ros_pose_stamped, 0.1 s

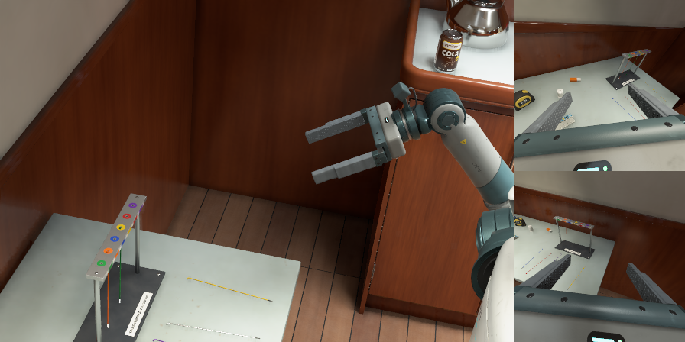R 422 -527 277, 87 22 -44, 24 -97 -1, 128. L 589 113 239, 64 -60 -49, -50 -80 33, 128. Camera 329 855 1215, 12 -80 -58, -98 -20 8
right_pose: {position: {x: 0.4216, y: -0.5269, z: 0.2773}, orientation: {x: -0.842, y: -0.102, z: -0.525, w: 0.070}}
right_gripper: {position: 0.1280}
left_pose: {position: {x: 0.5887, y: 0.1128, z: 0.2389}, orientation: {x: 0.848, y: -0.156, z: 0.426, w: 0.272}}
left_gripper: {position: 0.1280}

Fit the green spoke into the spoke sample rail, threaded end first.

right_pose: {position: {x: 0.4218, y: -0.5270, z: 0.2875}, orientation: {x: -0.842, y: -0.102, z: -0.525, w: 0.069}}
left_pose: {position: {x: 0.5889, y: 0.1126, z: 0.2486}, orientation: {x: 0.848, y: -0.156, z: 0.426, w: 0.272}}
